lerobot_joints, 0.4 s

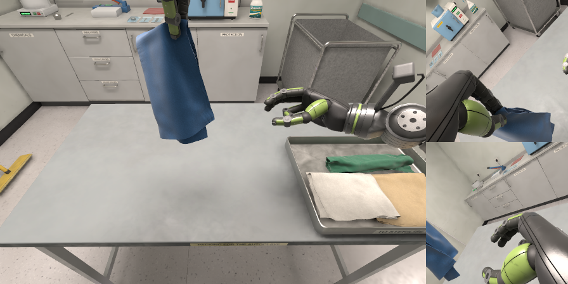R joints 84 74 -85 117 137 -17 29, 466 -133 1080, -7 96 -26, 100 8 2, 41, tips 15 19 124, 24 74 125, 7 75 125, -10 40 66, -22 39 60. L joints 129 26 -82 89 96 -91 51, 458 52 1249, 1 0 -100, -97 25 -1, 0, tips 13 -36 125, 17 -51 125, 6 -50 126, -10 -43 56, -22 -42 51. Torso joints 370. Base. Head 0 44. Camera 104 -1 1342, 72 0 -70, 0 -100 0
{"right_j1.pos": 83.7, "right_j2.pos": 73.6, "right_j3.pos": -85.2, "right_j4.pos": 117.1, "right_j5.pos": 137.3, "right_j6.pos": -17.0, "right_j7.pos": 29.2, "right_grip.pos": 43, "right_thumb_x.pos": 15.1, "right_thumb_y.pos": 18.6, "right_thumb_z.pos": 124.1, "right_index_x.pos": 23.8, "right_index_y.pos": 74.4, "right_index_z.pos": 124.9, "right_middle_x.pos": 6.5, "right_middle_y.pos": 74.7, "right_middle_z.pos": 125.3, "right_ring_x.pos": -9.9, "right_ring_y.pos": 40.0, "right_ring_z.pos": 65.8, "right_little_x.pos": -21.7, "right_little_y.pos": 38.7, "right_little_z.pos": 59.8, "left_j1.pos": 129.4, "left_j2.pos": 26.4, "left_j3.pos": -82.0, "left_j4.pos": 88.7, "left_j5.pos": 96.5, "left_j6.pos": -91.3, "left_j7.pos": 51.3, "left_grip.pos": 0, "left_thumb_x.pos": 13.3, "left_thumb_y.pos": -36.3, "left_thumb_z.pos": 125.1, "left_index_x.pos": 17.3, "left_index_y.pos": -50.9, "left_index_z.pos": 125.5, "left_middle_x.pos": 5.7, "left_middle_y.pos": -49.9, "left_middle_z.pos": 126.2, "left_ring_x.pos": -10.5, "left_ring_y.pos": -43.1, "left_ring_z.pos": 55.8, "left_little_x.pos": -21.9, "left_little_y.pos": -41.6, "left_little_z.pos": 50.9, "t1.pos": 370.0, "forward.pos": 0.0, "left.pos": 0.0, "turn_left.pos": 0.0, "pan.pos": 0.0, "tilt.pos": 44.1}

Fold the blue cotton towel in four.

{"right_j1.pos": 81.4, "right_j2.pos": 71.3, "right_j3.pos": -86.6, "right_j4.pos": 120.1, "right_j5.pos": 136.1, "right_j6.pos": -9.7, "right_j7.pos": 30.7, "right_grip.pos": 43, "right_thumb_x.pos": 14.8, "right_thumb_y.pos": 18.1, "right_thumb_z.pos": 124.3, "right_index_x.pos": 23.7, "right_index_y.pos": 74.8, "right_index_z.pos": 124.9, "right_middle_x.pos": 6.2, "right_middle_y.pos": 74.9, "right_middle_z.pos": 125.3, "right_ring_x.pos": -10.0, "right_ring_y.pos": 40.0, "right_ring_z.pos": 65.6, "right_little_x.pos": -21.4, "right_little_y.pos": 38.6, "right_little_z.pos": 59.8, "left_j1.pos": 129.4, "left_j2.pos": 26.4, "left_j3.pos": -82.0, "left_j4.pos": 88.6, "left_j5.pos": 96.5, "left_j6.pos": -91.3, "left_j7.pos": 51.3, "left_grip.pos": 0, "left_thumb_x.pos": 19.0, "left_thumb_y.pos": -68.4, "left_thumb_z.pos": 110.3, "left_index_x.pos": 19.3, "left_index_y.pos": -35.9, "left_index_z.pos": 118.8, "left_middle_x.pos": 4.7, "left_middle_y.pos": -34.7, "left_middle_z.pos": 117.3, "left_ring_x.pos": -10.7, "left_ring_y.pos": -43.5, "left_ring_z.pos": 55.5, "left_little_x.pos": -21.1, "left_little_y.pos": -40.8, "left_little_z.pos": 51.6, "t1.pos": 370.0, "forward.pos": 0.0, "left.pos": 0.0, "turn_left.pos": 0.0, "pan.pos": 0.0, "tilt.pos": 44.1}
